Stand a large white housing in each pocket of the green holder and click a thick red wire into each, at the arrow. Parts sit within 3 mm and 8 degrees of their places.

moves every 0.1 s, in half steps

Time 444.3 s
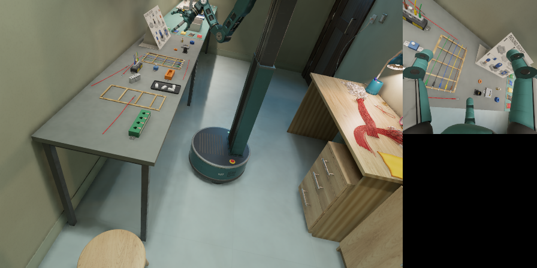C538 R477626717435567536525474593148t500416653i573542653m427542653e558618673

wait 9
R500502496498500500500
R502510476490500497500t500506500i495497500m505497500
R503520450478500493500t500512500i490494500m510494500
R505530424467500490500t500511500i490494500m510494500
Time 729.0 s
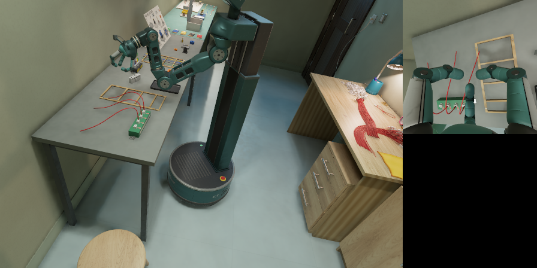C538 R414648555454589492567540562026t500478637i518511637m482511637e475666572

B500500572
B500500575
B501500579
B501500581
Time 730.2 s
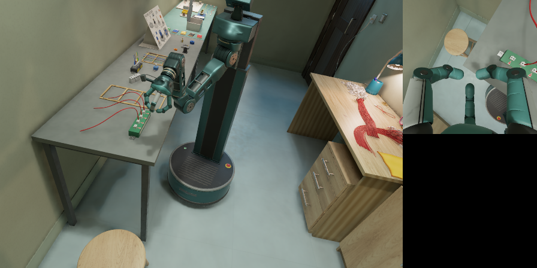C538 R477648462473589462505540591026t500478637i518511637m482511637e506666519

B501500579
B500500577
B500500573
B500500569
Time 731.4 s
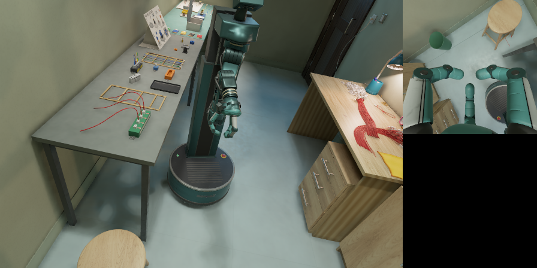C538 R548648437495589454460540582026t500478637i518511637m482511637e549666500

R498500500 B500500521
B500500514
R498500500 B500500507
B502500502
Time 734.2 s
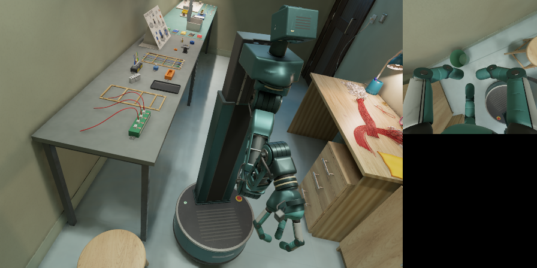C538 R577648330497589454456540580026t500478637i518511637m482511637e574666393

B508500477
R498502496 B511499468
B514499460
R498500500 B517499453
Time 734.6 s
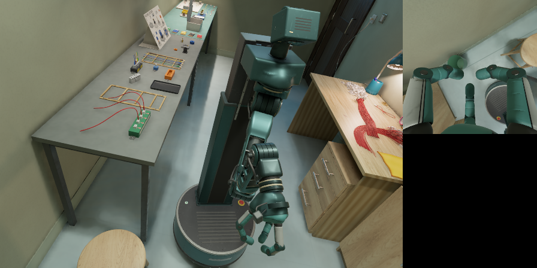C538 R563648327493589454463540584026t500478637i518511637m482511637e567666390

R498500502 B520499447
B522499440
B524498435
B525498430
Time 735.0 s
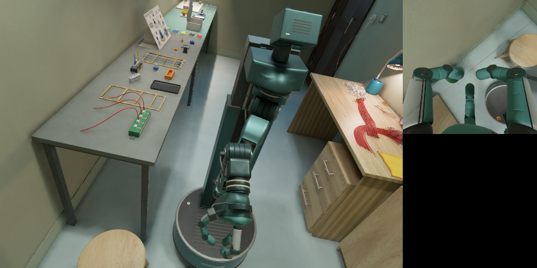C538 R533648323483589457482540590026t500478637i518511637m482511637e552666385

R498500500 B526498427
B528498424
B529498420
R498500500 B529497419
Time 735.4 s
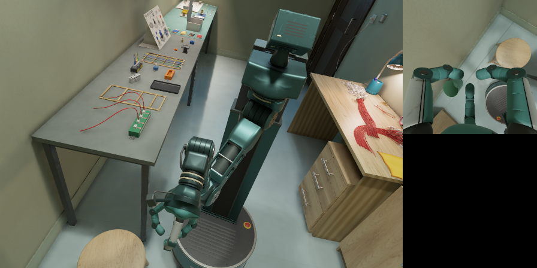C538 R499648327474589462503540591026t500478637i518511637m482511637e532666382

B529497419
B529497420
B528497423
B527498426
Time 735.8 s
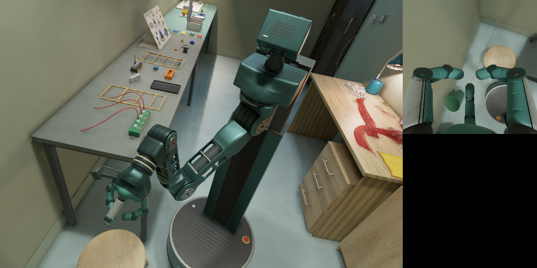C538 R465648340465589469525540588026t500478637i518511637m482511637e510666385

B526498429
B525498431
R500500500 B523498436
B520498444
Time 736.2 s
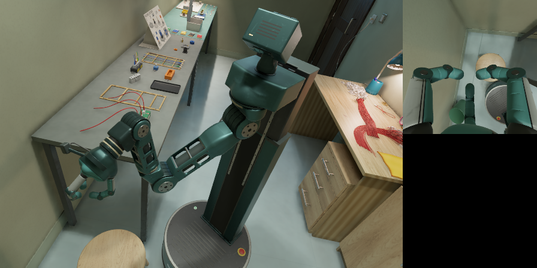C538 R440648356460589477543540581026t500478637i518511637m482511637e493666391

B518498450
B515498457
R502498498 B512499465
R502500498 B509499473
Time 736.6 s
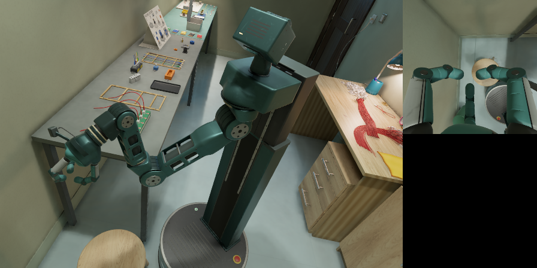C538 R428648366458589482551540576026t500478637i518511637m482511637e483666397

B507499480
B504499488
R502498498
hold
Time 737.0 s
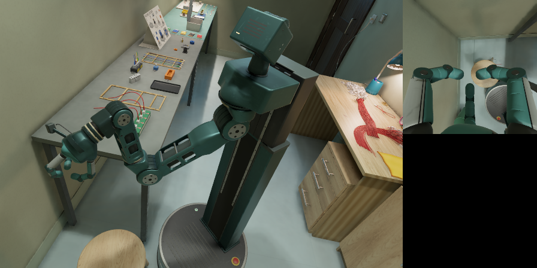C538 R424648369457589483554540574026t500478637i518511637m482511637e481666398

hold
hold
hold
hold
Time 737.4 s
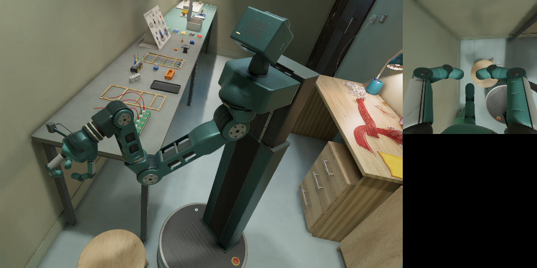C538 R424648370457589483554540574026t500478637i518511637m482511637e481666398

hold
hold
R500504500
R500514500e500514500
R500530500e498530500
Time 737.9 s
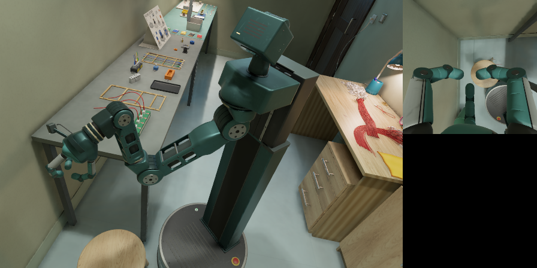C538 R424649370457589483554540574026t500478637i518511637m482511637e481667398

R500544500e500544500
R500552500e506550500
R500550500e506548502
R500542500e502542500
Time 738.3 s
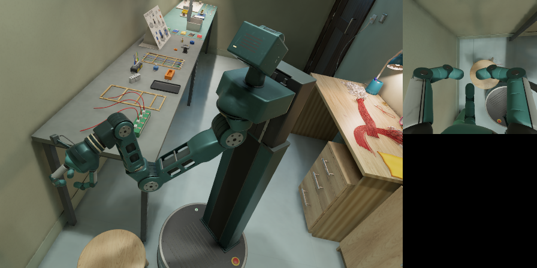C538 R424660370457589483554540574026t500478637i518511637m482511637e482677399

R500540500e500540500
R500538500e498538500
R500540500e498540500
R500540500e498540500
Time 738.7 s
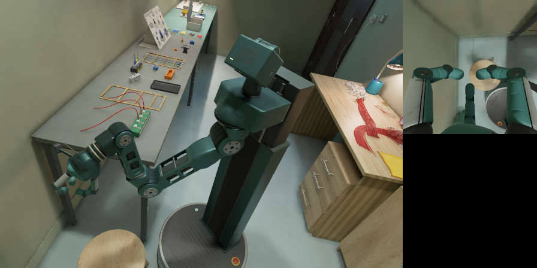C538 R424669370457589483554540574026t500478637i518511637m482511637e482686399

R500534500e496536498
R500520500e492524497
hold
hold
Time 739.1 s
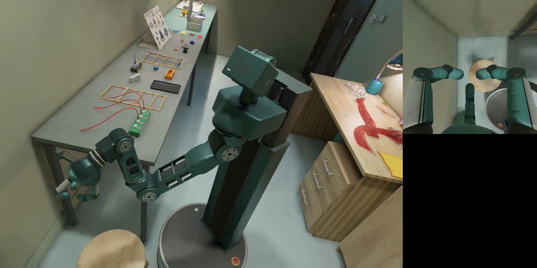C538 R424674370457589483554540574026t500478637i518511637m482511637e480692398

hold
hold
R500502500
R499506508500502500500
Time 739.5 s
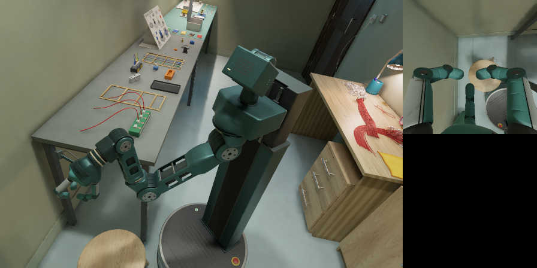C538 R424673370457589483554540574026t500478637i518511637m482511637e481691398

R500516530502506500500
R498528558504512498500
R497542584504520498500
R498550600506524498500
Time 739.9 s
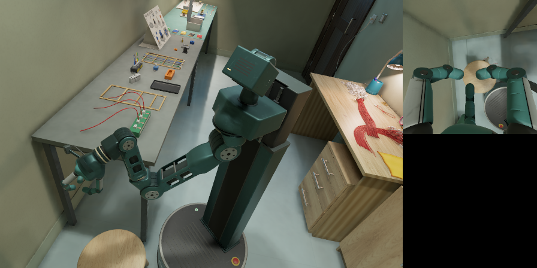C538 R424681384456589490563538568026t500478637i518511637m482511637e483696404

R497552604506524496500
R497550602506522496500
R497552602506522496500
R498562590506522494500
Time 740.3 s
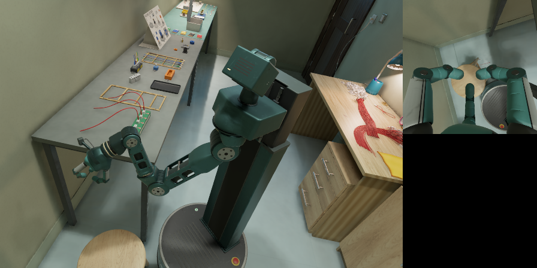C538 R423692407458591502574533558026t500478637i518511637m482511637e490704415

R500580562503520488500
R502594532499514484500
R503602514497512480500
R504604506495510478500
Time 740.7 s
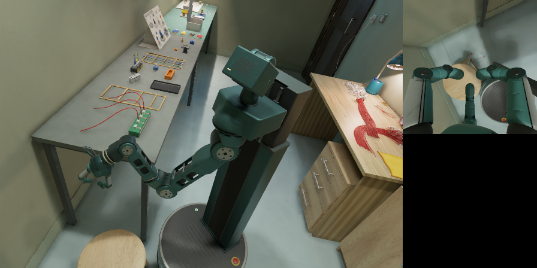C538 R424713414471596504584523549026t500478637i518511637m482511637e499710418

R504606502495510480500
R506606504495510480500
R506602504495508482500
R504602504495510484500
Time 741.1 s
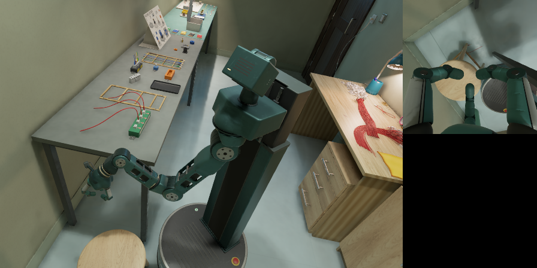C538 R426736415486599502590512542026t500478637i518511637m482511637e506714418

R504600506497510486500
R505598508497510488500
R503594508499512492500
R503594508498512494500
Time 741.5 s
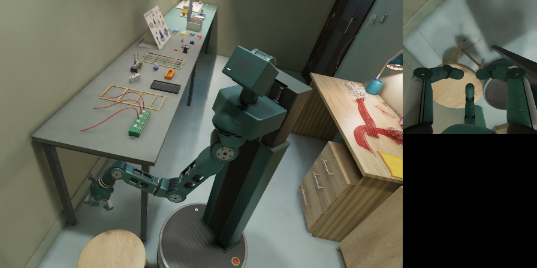C538 R427758417495600501594504534026t500478637i518511637m482511637e510716418

R505594508498512494500
R505590512498512494500
R503584514498510496500
R503574518500510498500
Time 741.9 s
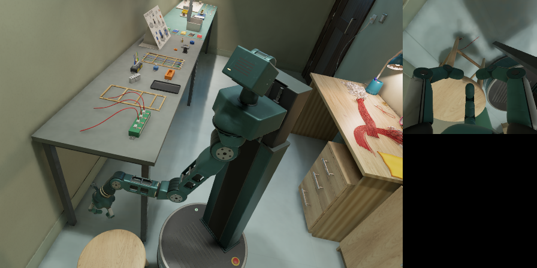C538 R428777419500600500596500526026t500478637i518511637m482511637e511717418

R502564524500510500500
R504550528500510500500
R506534536500510500500
R506520538500508500500
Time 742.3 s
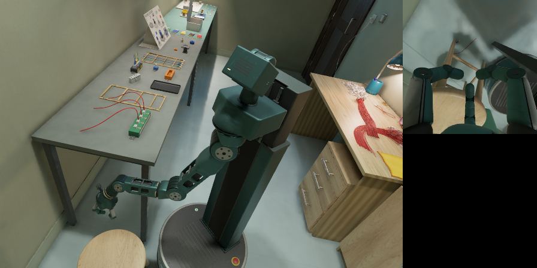C538 R429787426500600500598500519026t500478637i518511637m482511637e510716420

R504512532500506500500
R503506522500504502500
hold
hold
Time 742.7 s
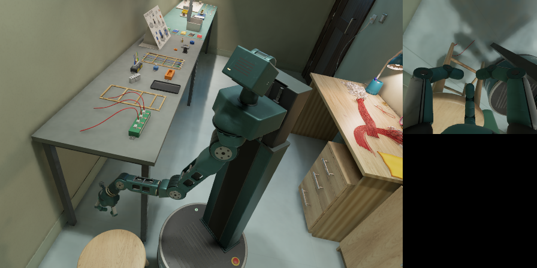C538 R429788430500600499599500517026t500478637i518511637m482511637e510716422

hold
hold
R500502500
R500508500e498508500
R500514500e498516500
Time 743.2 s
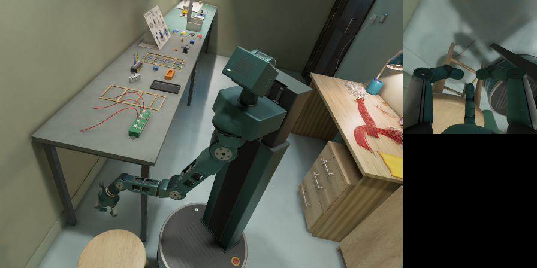C538 R429789430500600500599500517026t500478637i518511637m482511637e510717422

R500522500e500524500
R500528500e500530500
R500536500e498536500
R500542500e498540500
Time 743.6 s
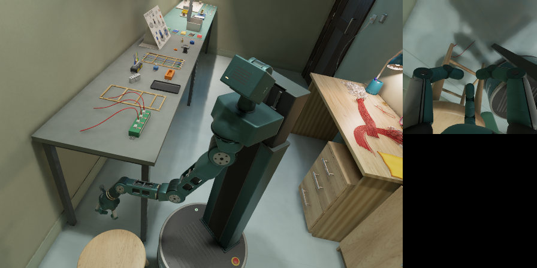C538 R429796430500600500599500517026t500478637i518511637m482511637e510723422

R500546500e498540500
R500548500e496538500
R500544500e498538500
R500538500e500540500
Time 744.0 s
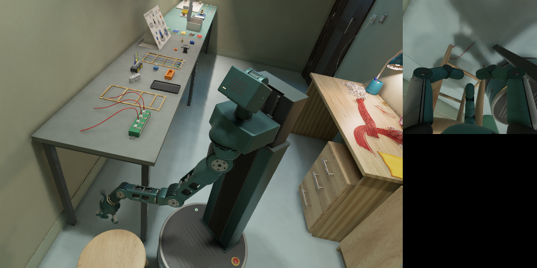C538 R429805430500600500599500517026t500478637i518511637m482511637e510731422

R500538500e500542500
R500540500e500542500
R500540500e500542500
R500542500e500542500
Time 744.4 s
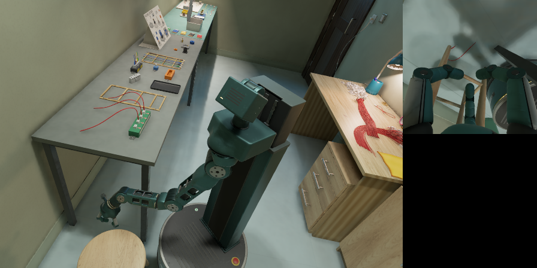C538 R429815430500600500599500517026t500478637i518511637m482511637e510741422

R500542500e498542500
R500540500e500542500
R500542500e500540500
R500542500e500540500
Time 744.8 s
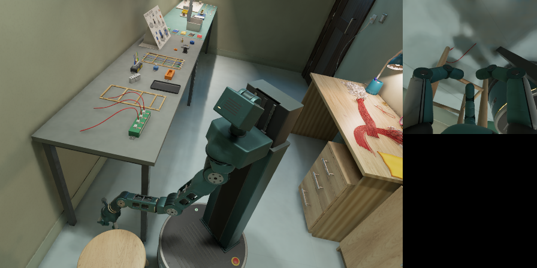C538 R429823430500600500599500517026t500478637i518511637m482511637e510750422

R500538500e500540500
R500536500e500540498
R500538500e500540498
R500544500e498540500
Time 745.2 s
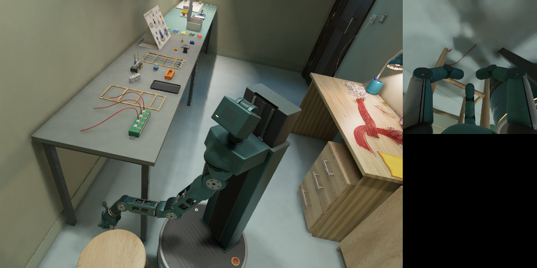C538 R429832430500600500599500517026t500478637i518511637m482511637e510758422

R500544500e500540500
R500540500e500540498
R500536500e500540498
R502538500e500540498
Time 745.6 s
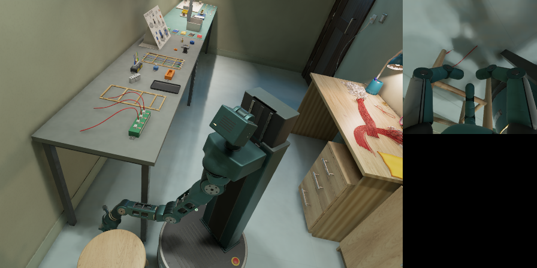C538 R429841430500600500599500517026t500478637i518511637m482511637e510767422

R502540500e500540498
R500538500e500540500
R500540500e498540500
R500540500e498540500
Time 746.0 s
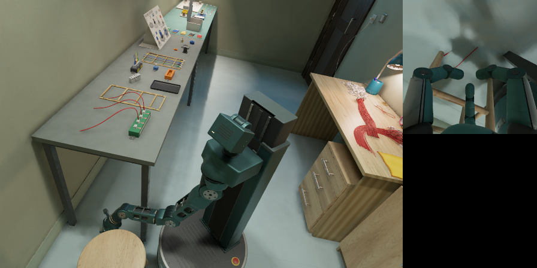C538 R429851430500600500599500517026t500478637i518511637m482511637e510776422

R500538500e500540498
R500536500e500540498
R500540500e500540500
R500540500e498540500
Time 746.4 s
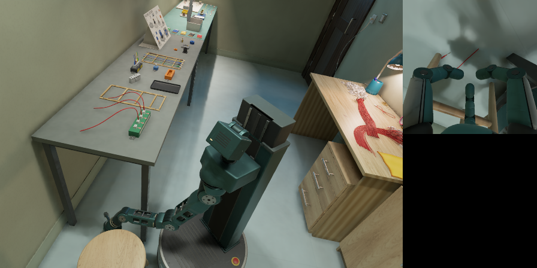C538 R429858430500600500599500517026t500478637i518511637m482511637e510784422

R500538500e500540500
R500540500e500540500
R500540500e498540500
R500538500e500540500
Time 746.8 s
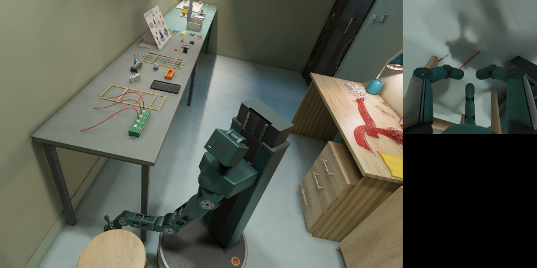C538 R429868430500600500599500517026t500478637i518511637m482511637e510793422

R500538500e500540498
R500540500e498540500
R500540500e498540500
R500534500e500540498
